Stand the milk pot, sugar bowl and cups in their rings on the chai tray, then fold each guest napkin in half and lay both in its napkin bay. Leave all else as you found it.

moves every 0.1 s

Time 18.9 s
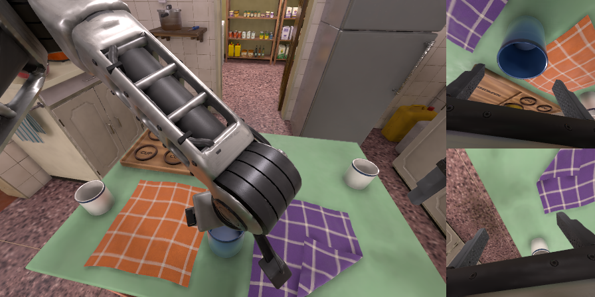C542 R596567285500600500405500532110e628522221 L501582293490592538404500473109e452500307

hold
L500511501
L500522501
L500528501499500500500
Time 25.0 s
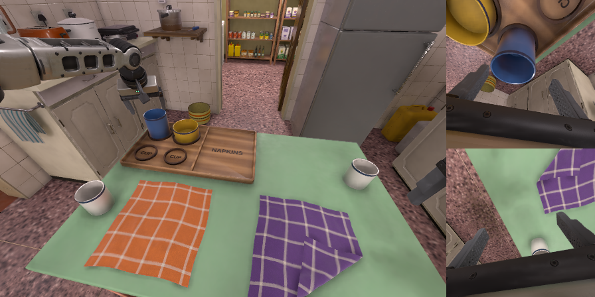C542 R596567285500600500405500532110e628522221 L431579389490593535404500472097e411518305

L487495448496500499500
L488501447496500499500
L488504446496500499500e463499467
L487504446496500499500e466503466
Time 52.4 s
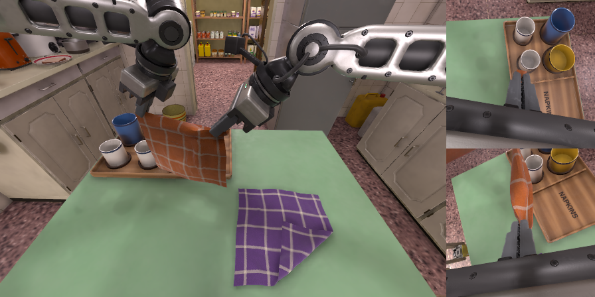C542 R497556324436575518527500596002e594514281 L453554342449584521538500593002e414498299

R534500506501516500500 L545500530500517500500e538499516
R532500506500516500500 L545500531501517500500
R529500506500517500500 L545500531501517501500
R527500507500518501500 L544500531502518501500
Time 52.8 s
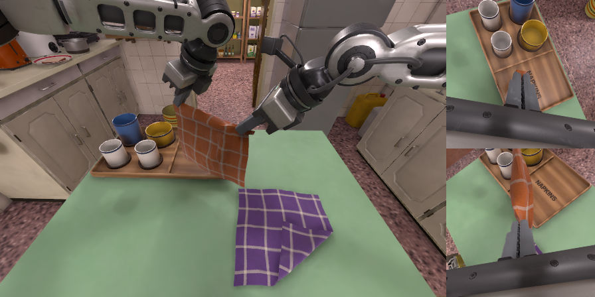C542 R510556327442574534550500586002e603510273 L473554355455583533560501580002e431499305

R524500509501518501500 L542500531502519500500
R520500509500518500500e504487489 L540500531501519500500
R516499510500518500500e500486492 L538499531501518501500
R513499511501518500500e497488496 L535499530502518501500
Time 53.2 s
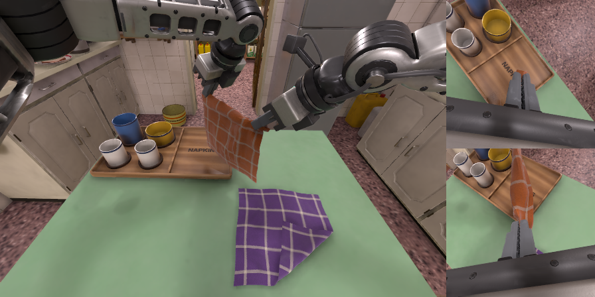C542 R519555331453574549572500570002e606505268 L490554368464582545579501561002e445502308

R509500512501518501500e494490501 L533500529502519500500
R505500512501518501500e490491505 L531499528502519500500
R502501513500518500500e486491508 L528500527501518500500
R500500514500518500500e482491511 L526499527501518500500
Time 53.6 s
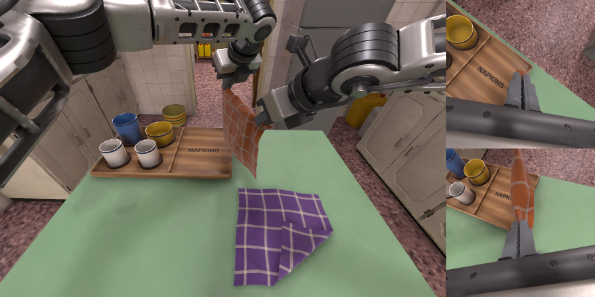C542 R521555337467573560588500548002e602501269 L503554380478581553593501538002e455507309

R497500515501518501500 L524499526502518500500
R494500516501518501500 L522499525502518500500
R492500517501518500500 L521500524502519500500
R491501517501517500500 L519502522501518500500
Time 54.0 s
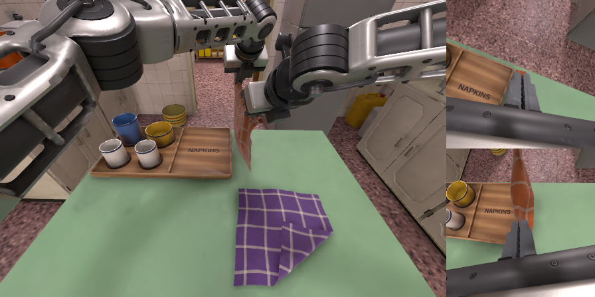C542 R518555344484572568597500523002e592498276 L513554391493580559599500511002e462512310

R491508514501515500500 L515508518501515500500
R491516511501512500500 L509516514502512500500
R485523507500507500500e476507515 L496522508501507500500
R479526503e476509515 L482525504e476504506
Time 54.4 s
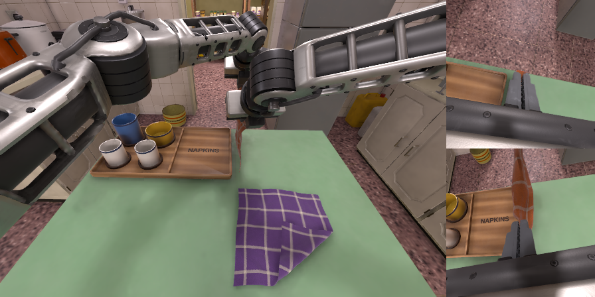C542 R512563348494571570600500509002e580500283 L514562395502580560600501497002e463518311

R474524500e475511514 L473524501
R471521500e473512513 L470521501
R467516500e470511512 L467515501
R465511500e468509510 L465511501
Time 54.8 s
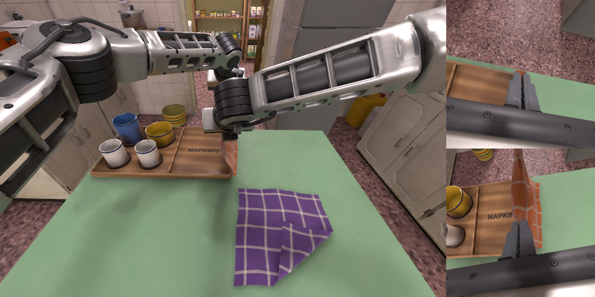C542 R499572349494571570600500509002e568505289 L501570396502580560600500497002e449518313

R463506500e467508507 L463506501
R462505500e466508505 L462504501
R463508500 L463507501
R466513500 L465513502
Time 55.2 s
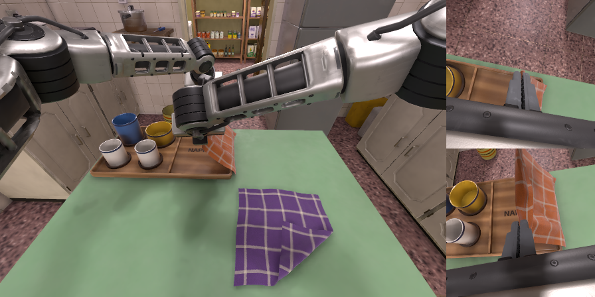C542 R483575349494571570600500509002e553509292 L484573396502580560600500497002e435518313

R470521501 L470522502
R475527501 L474528501
R477530500 L477530501e485512498
R479530500e480532502 L479530501e488511498
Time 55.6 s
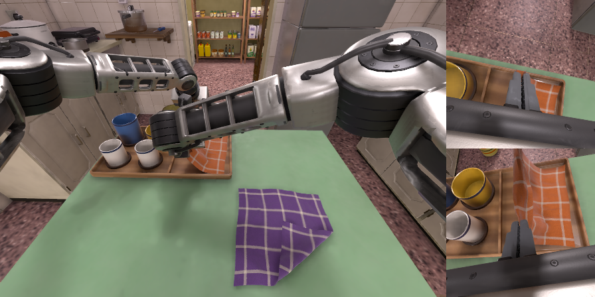C542 R472586349494571570600500509002e541518293 L473585397502580560600500497002e426523312

R481527500e486536502 L481527501e490509497
R485523500e488532500 L485522501
R492513500 L491512500
hold
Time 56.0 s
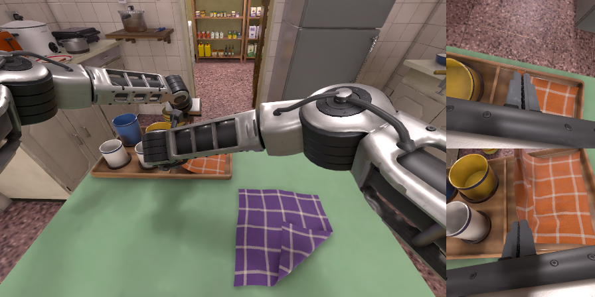C542 R466595349494571570600500509002e535531293 L468593397502580560600500497002e423526311

hold
hold
hold
hold
R509503499500501500500 L511504501501501500500
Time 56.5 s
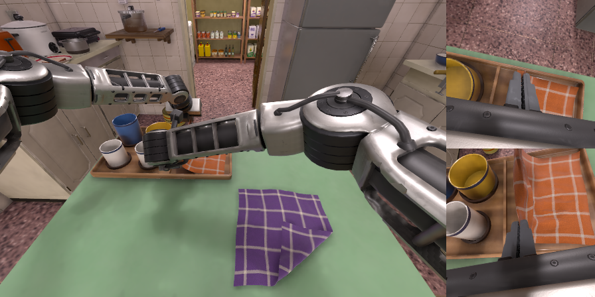C542 R467595349494571570600500509002e535531293 L468593397502580560600500497002e423526311

R518507499500502500500 L521508501501502500500
R524509500500502500500 L528510500500502500500
R525509499500503500500 L530510500500503500500
R525509498500503500500 L531511500500503500500
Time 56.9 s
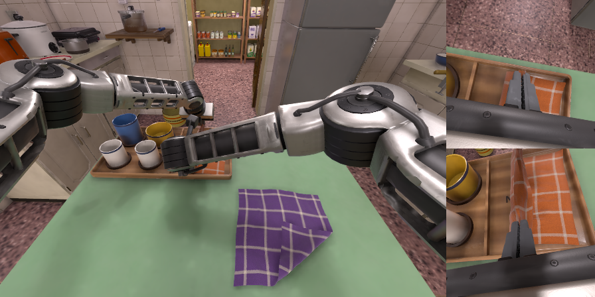C542 R477598349497571571600500505002e543531294 L480597397504580560600500493002e431530313

R526509499500503500500 L531512500500503499500
R525510499 L530512500501502499500
R523512499499502501500 L527513500501502500500
R514516499499502500500 L517516500
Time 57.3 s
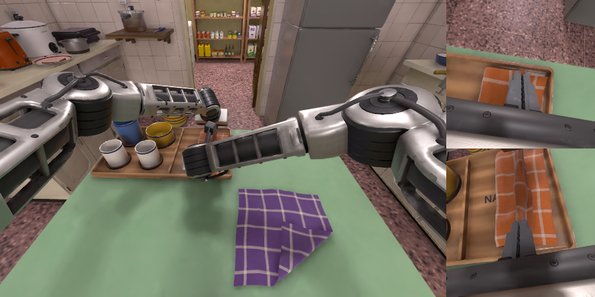C542 R488603349498571570600501502002e551532295 L493603396506580560599500490002e441534314

R504519499 L506519500500501500500
R498517500500501500500 L499519501
R498514500 L498515501
R498509499500500500500 L499508500
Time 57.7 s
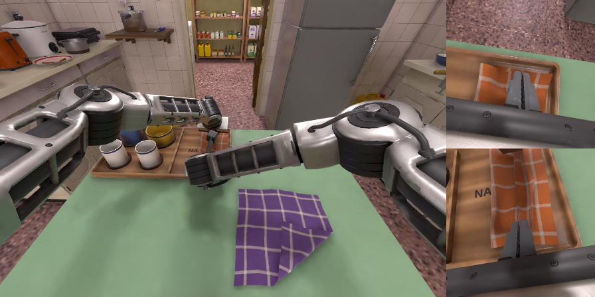C542 R488609349499571571600500501002e550537295 L493610396506580560599500489002e444539314

L500503501
hold
hold
hold
R502504498498500500510 L502502501500500500510
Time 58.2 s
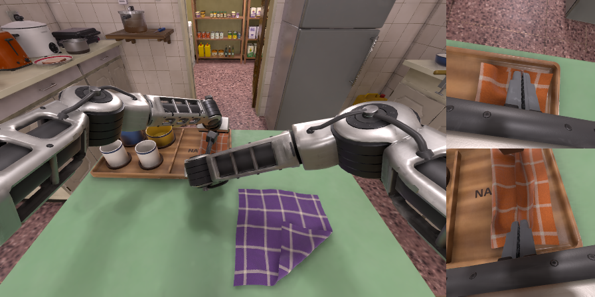C542 R488610350499570571600500501002e550538295 L493610397506579560599500489002e444540315

R504504498498500500520e504496500 L505502501500500500518
R506504499 L506503500
R507504499499500500510 L506503499500501500510
R507504499 L506503500
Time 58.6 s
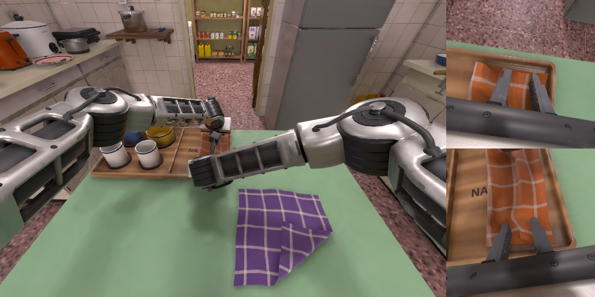C542 R490610349499571571600501501032e552537296 L495610397507579561599500489030e446540314

R507504500498500499511 L506503500499500499510
R508505500 L507503499
R508503500 L506502499
R507495500 L504493499
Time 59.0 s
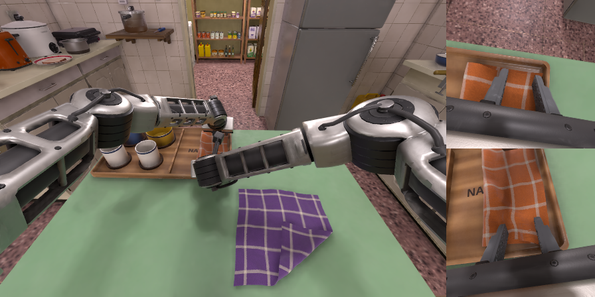C542 R492610348499572570600500501043e554536295 L497610397507579560599500489040e448541314

R505484500499499500500 L502483498
R509474496500495500497 L501475495500495500500e497478501
R516473490499490500500 L501473489499490500503e500477502
R523478487499486500500 L502477484499487501503
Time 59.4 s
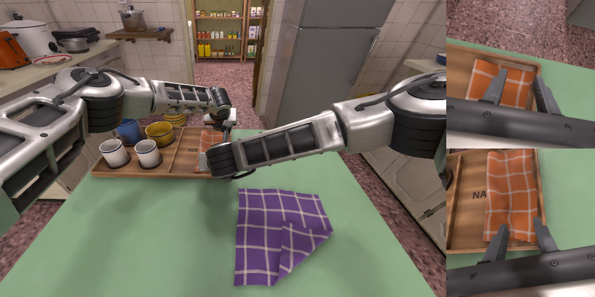C542 R498599345491572569599500512040e563528295 L498599393501580560600499499043e446533315

R526483485499484500500e543477490 L501483482499485500500
R528488483499483500500e544479486 L502488479499484500500
R530491482499482500500e547481481 L503491476499483500500
R532494482499482500503 L503495474498482500500
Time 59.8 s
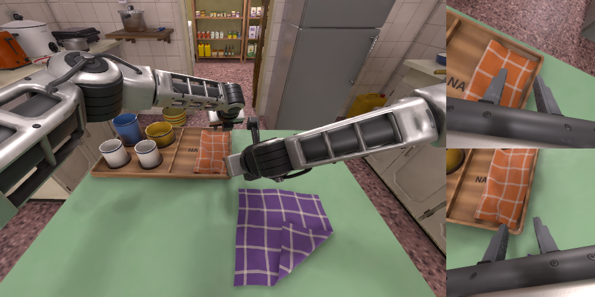C542 R510594338474573563593501538040e583519289 L499594383487581558597499523043e449527314

R531494482499482499500e547492474 L503495474498481500500
R530496483499482499500e544498472 L503497473499481500500
R530499484499482500500e541500470 L504498472499482499500
R530500486499481500500e534496470 L505499470499482499500
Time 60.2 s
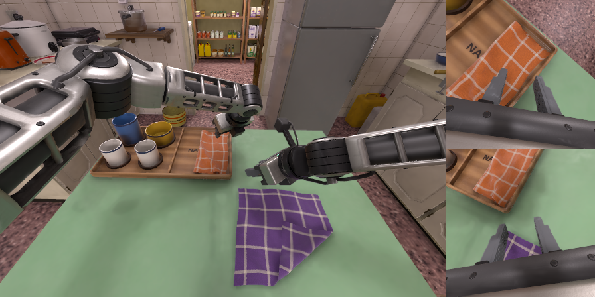C542 R524593330458574553579501561043e602517276 L500593371472582550587499549043e453525314

R528501488499482499500e523491475 L505501470499483500500
R520501491500487499500e513489483 L504502477499487500500
R512501494500491500500e504488491 L502501486499491500500
R509501495499493500500e497484496 L502501489499493499500
